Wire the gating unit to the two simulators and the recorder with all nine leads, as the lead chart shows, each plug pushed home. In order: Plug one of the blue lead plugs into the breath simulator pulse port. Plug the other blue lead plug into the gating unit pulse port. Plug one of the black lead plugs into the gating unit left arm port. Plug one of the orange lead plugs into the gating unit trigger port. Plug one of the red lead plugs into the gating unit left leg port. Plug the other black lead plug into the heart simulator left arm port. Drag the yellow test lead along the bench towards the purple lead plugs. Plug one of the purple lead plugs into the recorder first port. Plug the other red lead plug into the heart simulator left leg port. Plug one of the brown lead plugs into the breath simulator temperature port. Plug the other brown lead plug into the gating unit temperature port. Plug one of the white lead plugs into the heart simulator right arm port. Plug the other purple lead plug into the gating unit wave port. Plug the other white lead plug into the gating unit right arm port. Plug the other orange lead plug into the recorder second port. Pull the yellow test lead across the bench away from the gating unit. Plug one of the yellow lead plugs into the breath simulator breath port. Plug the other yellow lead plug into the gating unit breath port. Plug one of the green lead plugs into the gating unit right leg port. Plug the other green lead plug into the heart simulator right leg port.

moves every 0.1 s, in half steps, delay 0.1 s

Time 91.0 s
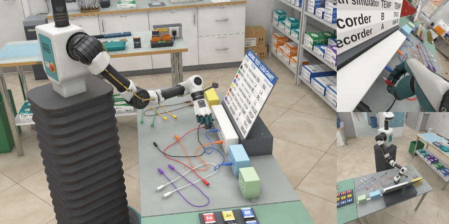C526 R536733677508600501528499404007t514533624i522557625m506553625r490543556l478542551e452685667

R508498501
R510496502
R510496502
R511496501
R508496501
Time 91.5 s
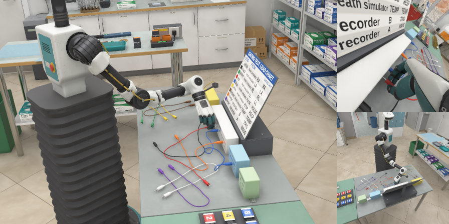C526 R539733677507600502532499405007t514533624i522557625m506553625r490543556l478542551e454684668

R508496501
R508494503
R510494505
R508496503
R510496502
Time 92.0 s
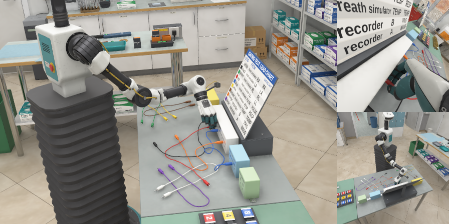C526 R541733678507600501532499405007t514533624i522557625m506553625r490543556l478542551e456682669

R511496504
hold
R498498501500500500500
R498496501
hold
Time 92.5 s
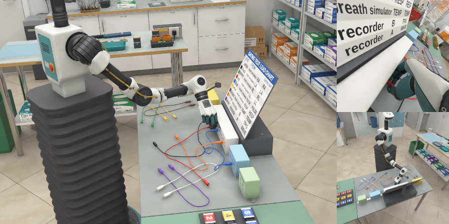C526 R542733678507600501532499405007t514533624i522557625m506553625r490543556l478542551e456682669

hold
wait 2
Rt504518494i500492497m500490495
R500496503502498499500t502508498i500497499m500496498
Rt500499500i500501500m499500500
R500496503t499498500i499502500m499503500
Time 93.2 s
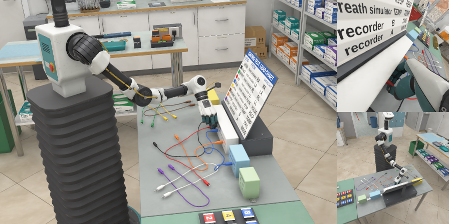C526 R542733678507600502532499405009t515531624i523558625m506554625r490543556l478542551e456682669

Rt499498500i499503500
Ri500502500m500502500
Rt500499500m500501500
R493496501500512497500t500501500
R486498499502528493500
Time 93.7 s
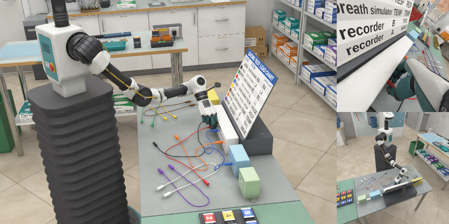C526 R542733678508600502530499404014t514530624i522560625m506557625r490543556l478542551e456682669

R483500502502532493500
R483500502503528495500
R486498502502518496500i500499500
hold
Ri501500500m500504500r500499502l500500501
